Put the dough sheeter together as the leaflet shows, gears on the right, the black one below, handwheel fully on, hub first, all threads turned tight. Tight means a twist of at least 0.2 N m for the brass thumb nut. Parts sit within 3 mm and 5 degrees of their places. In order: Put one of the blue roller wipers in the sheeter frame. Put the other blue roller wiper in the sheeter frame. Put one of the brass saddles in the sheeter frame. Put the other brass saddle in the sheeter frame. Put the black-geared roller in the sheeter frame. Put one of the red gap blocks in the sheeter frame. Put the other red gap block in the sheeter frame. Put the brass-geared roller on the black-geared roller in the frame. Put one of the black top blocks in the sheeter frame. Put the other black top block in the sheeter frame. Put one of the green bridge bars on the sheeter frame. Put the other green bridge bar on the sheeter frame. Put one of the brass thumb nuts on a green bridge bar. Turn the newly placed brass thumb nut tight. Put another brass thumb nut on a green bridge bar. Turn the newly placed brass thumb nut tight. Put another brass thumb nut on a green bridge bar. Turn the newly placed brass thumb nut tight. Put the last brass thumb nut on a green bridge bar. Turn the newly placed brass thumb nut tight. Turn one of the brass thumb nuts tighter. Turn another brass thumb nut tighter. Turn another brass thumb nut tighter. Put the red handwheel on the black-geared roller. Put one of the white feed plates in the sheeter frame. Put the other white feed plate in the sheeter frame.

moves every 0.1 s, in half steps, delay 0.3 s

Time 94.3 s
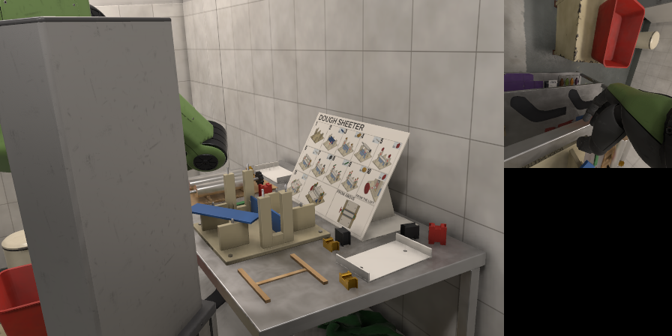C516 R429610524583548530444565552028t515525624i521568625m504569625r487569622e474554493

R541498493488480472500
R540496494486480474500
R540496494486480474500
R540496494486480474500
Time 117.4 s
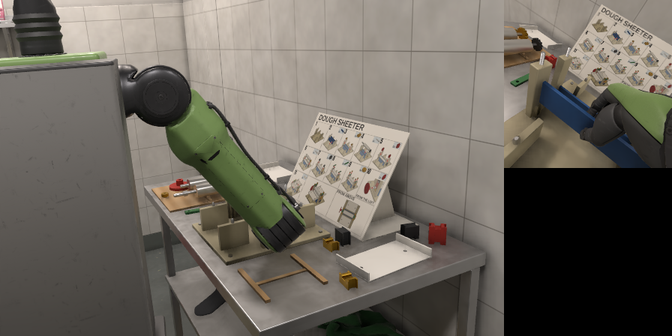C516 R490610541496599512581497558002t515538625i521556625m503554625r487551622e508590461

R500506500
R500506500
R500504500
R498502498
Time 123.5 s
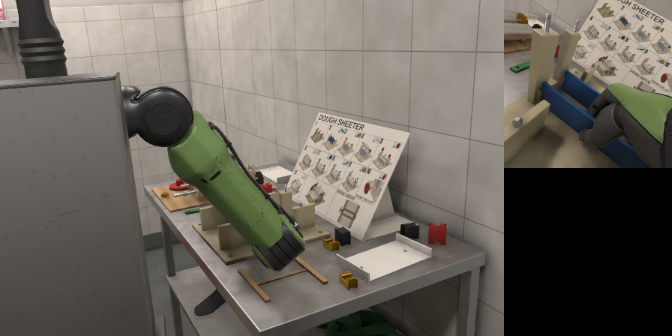C516 R490621541494599511582498557008t515535625i521559625m504556625r487553622e507599460

hold
Rr500501500
hold
hold
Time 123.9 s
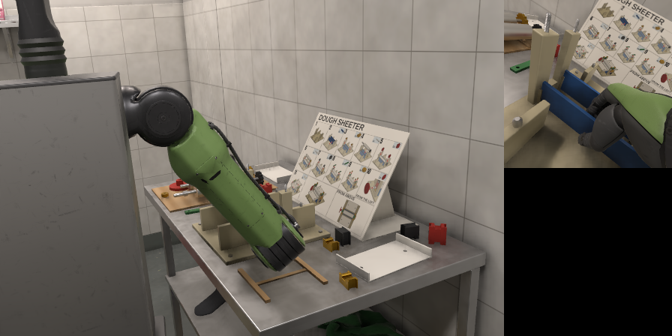C516 R490621541494599511582498557018t515530625i521564625m504563625r488563621e507599460

R500498500
R500492500e500494500
R500480500e500482500
R500468500e500468500
R500458500e500458500
R500448500e500454502
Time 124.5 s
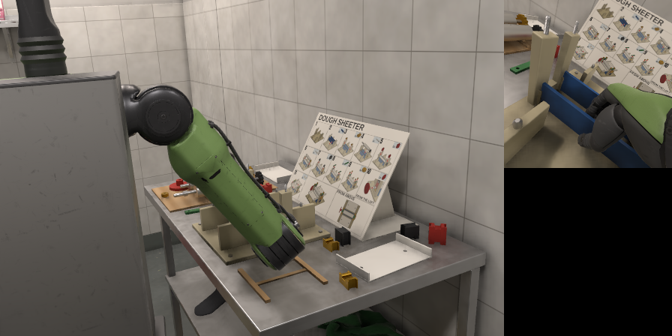C516 R490620541494599511582498557019t515530625i521564625m504563625r488564621e507599460

R500444500e501454506
R500448500e501454504
R502454500e502456500
R502454500e502456500
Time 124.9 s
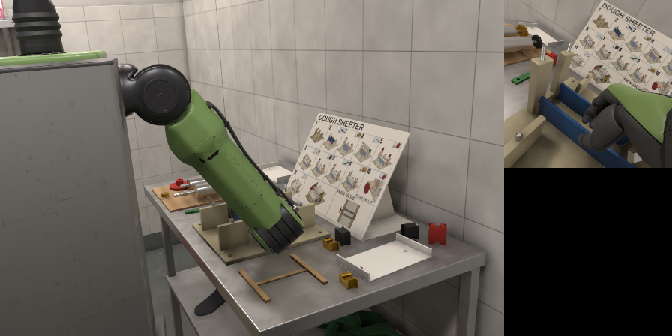C516 R490610541494599511582498557019t515530625i521564625m504563625r488564621e507590460

R502454500e502456500
R500456500e500456500
R500458500e500456500
R500456500e502456500
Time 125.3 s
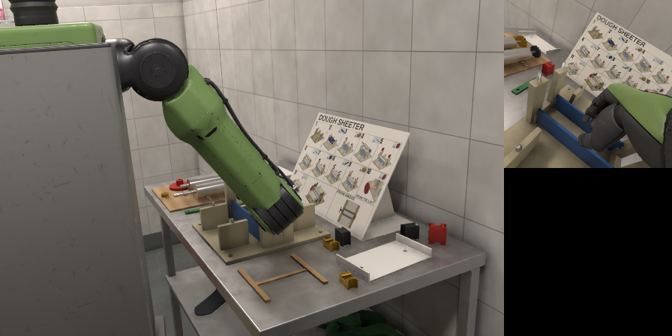C516 R490599541495599512582498557019t515530625i521564625m504563625r488564621e507580461

R500454500e502456500
R500454500e502456500
R502460500e501456496
R502472500e501462494
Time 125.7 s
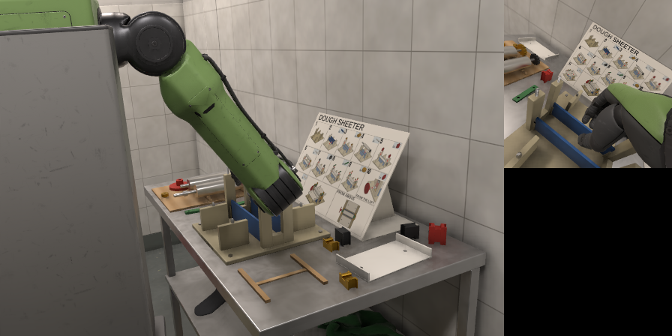C516 R490588541494599511582498557019t515530625i521564625m504563625r488564621e507568461

R500488500
R500496500500500500500
hold
R500498500
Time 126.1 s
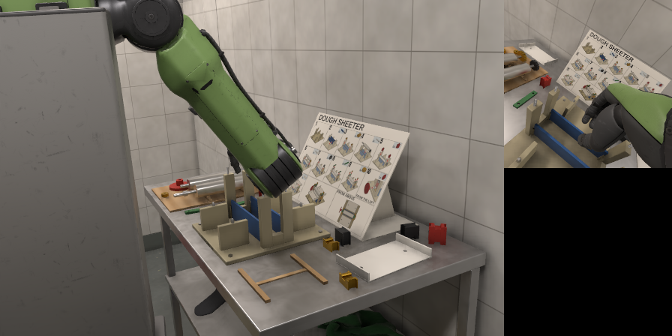C516 R490582541494599511582498557019t515530625i521564625m504563625r488564621e507560460

hold
hold
Rt506503500i500506501m500502501
Rt530516495i501526501m500517504r499507502
Rt547534483i503556490m499549502r498522503
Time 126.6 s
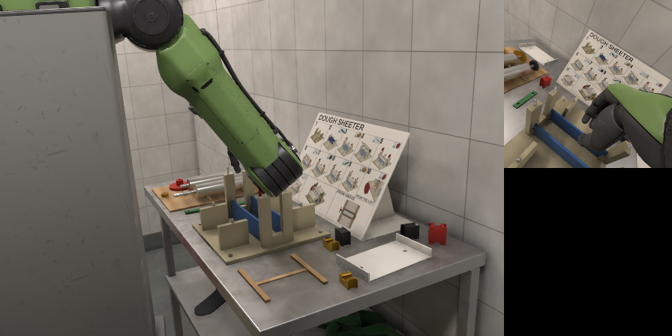C516 R490582541494599511582498557019t515530625i521564625m504563625r488564621e507560460

Rt543549467i505565476m500574486r497552496
Rt516554457i504547475m501566475r496563483
Rt495542465i502522483m501535480r497553474
Rt490523481i501509492m501511490r499521487
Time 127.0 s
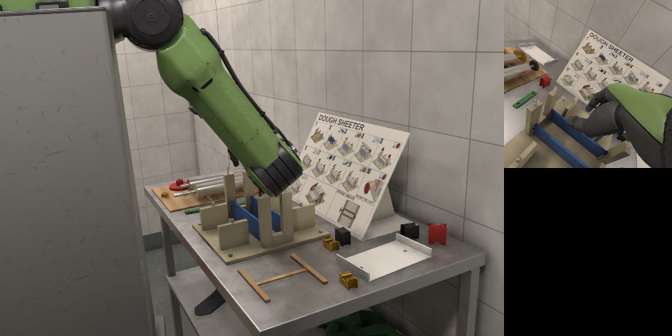C516 R490582541494599511582498557035t555552616i523606623m503598630r486580625e507560460

Rt494508494i500503497m500502497r500507494
Rt496496507i501493507m500472516r501488509
Rt492488514i502483514m500418511r503445517
Rt483482517i503479516m501397471r506406490
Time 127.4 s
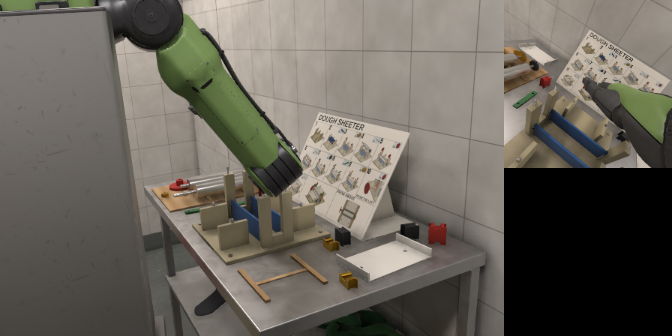C516 R490582541494599511582498557028t560602575i527641600m505648607r483638604e507560460

Rt475485512i501478513m501427443r506417449
Rt478491505i500486508m501474452r503458440
Rt486494500i500492504
Rt495494496i500496502m500500493
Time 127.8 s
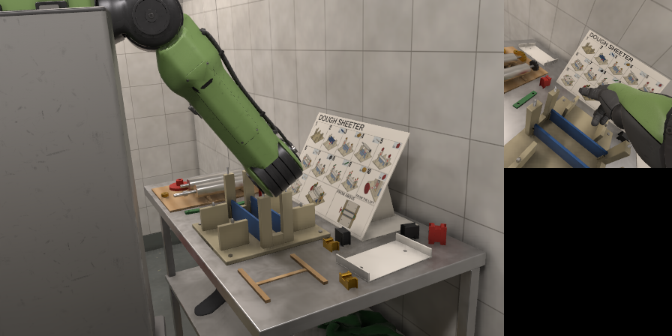C516 R490582541494599511582498557000t552585593i529622615m505549601r488558610e507560460

Rt502493498m500501495r500501497
Rt500497499 B500500495
Rt499497500 B500500482
Rt500498500 B500500465
